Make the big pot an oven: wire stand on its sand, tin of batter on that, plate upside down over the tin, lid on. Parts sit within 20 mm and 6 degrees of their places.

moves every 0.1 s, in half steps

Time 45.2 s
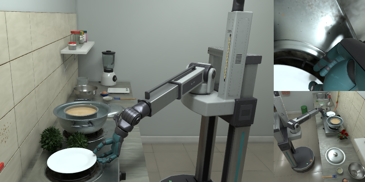C516 R460651515413534465532594513021t515530622i521565623m504565623r488565620l472570608e512606546

R475500492
R487498497
hold
R499500502
Rt500504500i500496499m500497500r500496500l500502500
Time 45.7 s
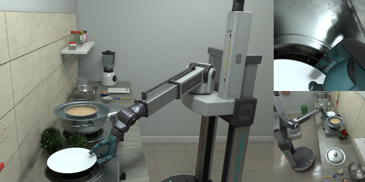C516 R457651514413534465532594513021t515530622i521565623m504565623r488565620l472570608e509606544

Rt500505500i500494499m500495500r500495500l500501500
Rt500505500m500495500r500495500
Rt500505500i500498500m500495500r500495500
Rt500504500i500499500m500495500r500495500
Rt500504500i500499500m500495500r500495500
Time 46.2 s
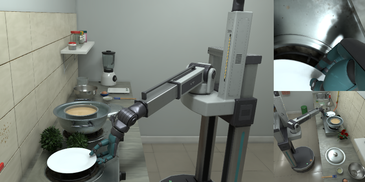C516 R457652514413534465532594513008t515536622i521560622m504559623r488559620l472571608e509606545

Rt500504500i500497499m500499500r500494500l500505500
Rt500504500i500496499r500499500
Rt500504500
Rt500500499i500502501
Rt502515493i499498500m501494498r501496498l501500500
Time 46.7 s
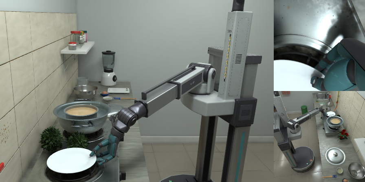C516 R457652514413534465532594513003t515540622i521558622m504558623r487557620l472575608e509606545

Rt504529483i499488496m501489495r501493497l501498500
Rt507539473i499480492m501486493r501492497
Rt507537474l500498500
Ri499481492m501485492r501492497l500497500
Rl500496500
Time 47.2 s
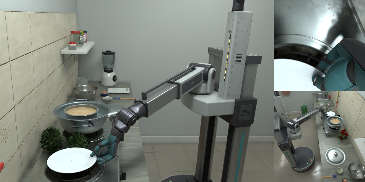C516 R457652514413534465531594513000t516544620i522557621m506556623r488556620l473572608e509606544

Rt506536475m499484492
Rl500496500
hold
Rm502486493l500497500
hold
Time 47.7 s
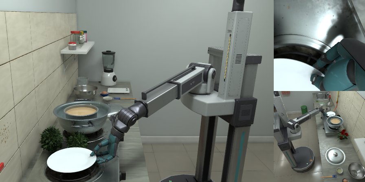C516 R457652514413534465531594513000t518543621i527555621m502555623r488555620l473567608e509606544

hold
hold
Rt503537474i492481491r501492497l500498500
hold
hold
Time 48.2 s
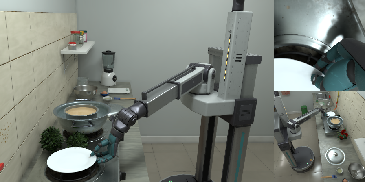C516 R457652514413534465531594513000t517544621i524556621m503556623r488556620l473565608e509606544

Rt504536475m502484492r501491496l500498500
hold
hold
hold
hold
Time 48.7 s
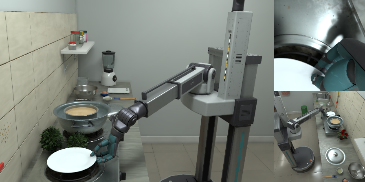C516 R457652514413534465531594513000t517544621i523556621m507556623r488556620l472563608e509606544

Rm498485492l500499500
hold
hold
hold
hold
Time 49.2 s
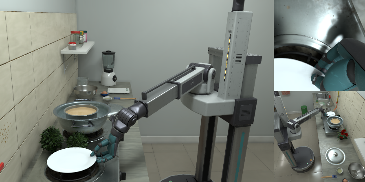C516 R457652514413534465531594513000t517544621i523556621m508556623r488556620l472562608e509606544

hold
hold
hold
Rt503535476m497484491l500499500
R499498502
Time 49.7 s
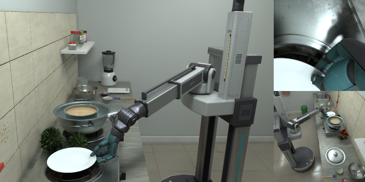C516 R457652514413534465531594513000t517544621i523556621m507556623r488556620l472562608e509606544

R501488502
R502472501
R505446503
R510420506499502498500i497479491r501493497l500499500
R517402501498506494500
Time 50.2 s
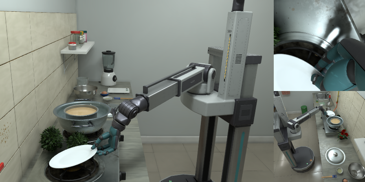C516 R459640515413535465532594513000t517544621i522557622m505555622r488551618l472561608e510596545

R522396496499512488500i498478491r500498499
R528398494499518482500
R531406491500524477500i501479492m500487493l501499500
R527424492499526475500
R524440495497524474500
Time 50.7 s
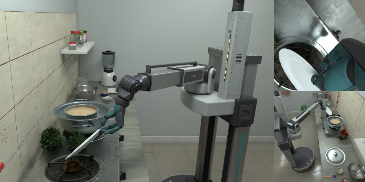C516 R467616513416551480551586506000t516543621i518558622m501553622r488549617l473559608e510570539

R521450500494524472500t504537475l500498500
R518460503494524472500
R514470504494524471500
R512476505492524471500l500497500
R508482508492522471500
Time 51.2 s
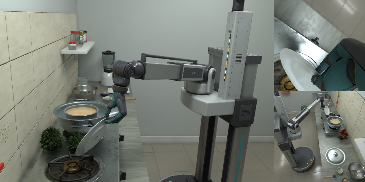C516 R473607514430572494572569488000t515543621i517558621m501553622r488549617l473557607e503557537

R507486509492522471500
R505488509490522472500t503536475m504489494l500498500
R503490512488520472500
R501494512486520473500
R499496513486520473500
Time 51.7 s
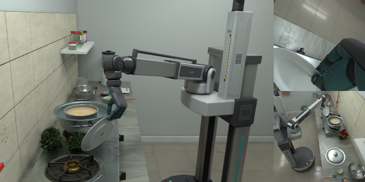C516 R476605516449586498582548469000t516543621i518557621m508554622r488550617l473554607e492554542

R497498513486520473500
R496500516486520471500
R494500516484520471500
R492498517482520474500
R492500517482520474500
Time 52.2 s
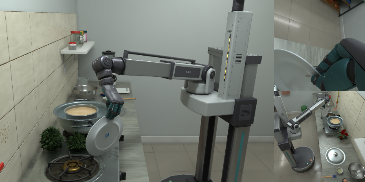C516 R476605520475596491583516446000t516543621i518556621m508554622r488550617l473554607e481557553

R490500517482518474500i502480492m497486493
R489500520480518474500
R487500520478518475500
R483498521479518477500
R482496524479518477500
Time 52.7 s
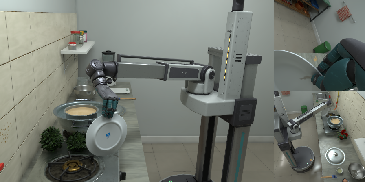C516 R473606524496597476572486432000t516543621i518556621m508554623r488550617l473554607e472564568

R480496524477518477500
R478494525477518477500
R476492527475520478500m497485492r500498499
R475492530476520480500
R473488530476520482500
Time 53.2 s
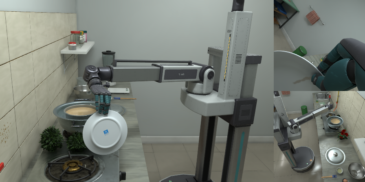C516 R468604530509588454553457427000t516544621i518557621m508554623r488550617l473554607e467574584

R472486533474520482500
R469484538472520483500
R466480541472520483500t502535476i502479491r501497499
R464478543473522485500
R463478546473522487500
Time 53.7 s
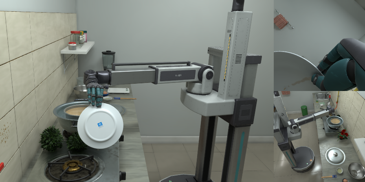C516 R460600538512574434533434432000t516544621i519557621m508554623r488551618l473554607e464583602

R463474552474522489500
R462472556475524490500m498484491r500496498
R462474565475526490500
R463474568475528490500t502535477m499486492
R467474574476528494500t502534477i501477490m502492495
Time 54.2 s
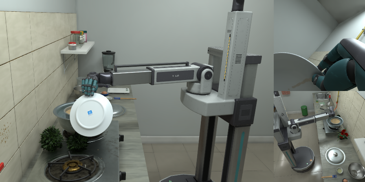C516 R449592555499554416509416447000t515544621i519558622m502553622r488550617l473554607e467588620

R468476579476528496500m503494497
R470482587476528496500
R473488590477530498500t501534478i500478491m501489495r501495498
R476492594477530500500
R480496599478530502500
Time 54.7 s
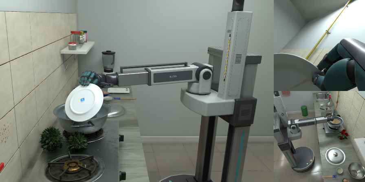C516 R440587578476535409495406465000t515544621i519558622m503555623r488552618l473554607e475594640

R483502602478530504500
R487506603480530503500t501533478i501476490m502491495r501494497
R492512598483528505500
R494514589483526507500
R495512566487518506500
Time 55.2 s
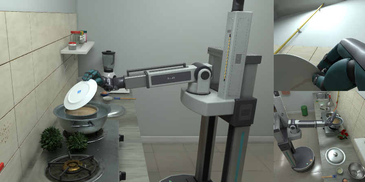C516 R436588606450518415491402484000t515544621i520558622m503555623r488552618l473554607e485604657

R497508540493510504500t501533479i500477491m501489495
R497504519496506501500
hold
Ri499478491m502491495
hold
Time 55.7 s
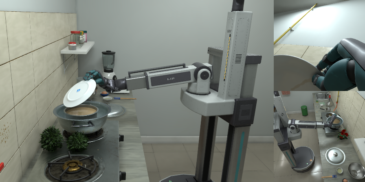C516 R436589611446515417492401488000t515544621i521558622m502554623r488552618l473554607e487606660

hold
Ri498480492
R500498500499500502500
R499498498i497483493r501492496
Rt502535477i493491497m502490495
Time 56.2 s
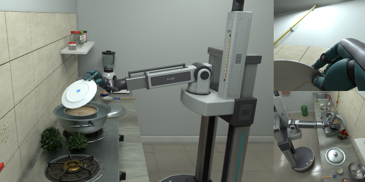C516 R436589611445514417492401488000t514542622i528555621m503555623r488555619l473554607e487606660

hold
Rt503534478i495485494
Rt503533479i496478491m501489494
hold
hold
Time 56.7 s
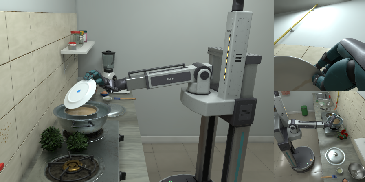C516 R436589611446514417492401488000t514544621i524558622m504555623r488553618l473554607e487606660

hold
hold
hold
hold
hold
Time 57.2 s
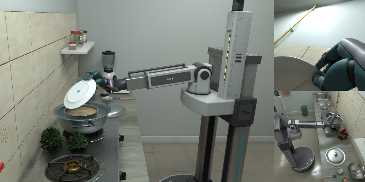C516 R436589611446514417492401488000t514544621i524558622m504555623r488553618l473554607e487606660

hold
hold
Rt503533480i496480492m501489495r501491495
hold
hold
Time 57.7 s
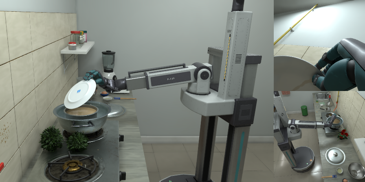C516 R436589611446514417492401488000t514544621i523559622m503554623r489552617l473554607e487606660

Rt504533480i497478491m501490495r500493496
hold
hold
hold
hold
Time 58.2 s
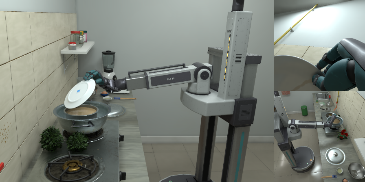C516 R436589611446514417492401488000t514544621i522559622m502554623r488552617l473554607e487606660

hold
hold
Rt504532480i498477490m502491495
hold
hold
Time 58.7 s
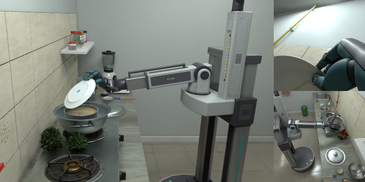C516 R436589611446514417492401488000t514544621i522559622m503554623r488552617l473554607e487606660

hold
hold
hold
hold
hold
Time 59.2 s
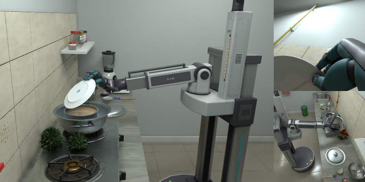C516 R436589611446514417492401488000t514544621i522559622m503554623r488552617l473554607e487606660

hold
hold
hold
R501508502499500504500
R501520504502498508500
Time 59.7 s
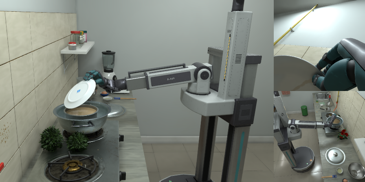C516 R436590611445514417493401488000t514544621i522558622m503554623r488552617l473554607e487607660

R502534506506498513500
R502544506509500516500
R505548509508502512500
R508548514504502505500
R511546518502504499500
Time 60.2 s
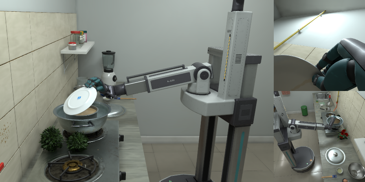C516 R437600613444514419503402481000t514544621i522558622m503554623r488552617l473554607e486616663

R514544519503506495500
R516542519506508490500
R514542519509508487500
R511540518512508484500
R508540514514506484500
